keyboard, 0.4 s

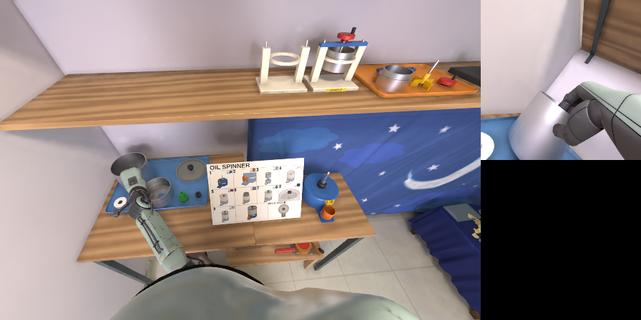R -530 714 538, -36 72 60, -37 -70 61, 6, tips 20 45 148, 30 74 149, 8 65 150, -14 48 74. Base. Head -30 47. Camera 1627, 0 73 68, 100 0 0

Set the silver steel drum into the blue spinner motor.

> d25 r69 w2 e4 x6 ring 0 1 -4
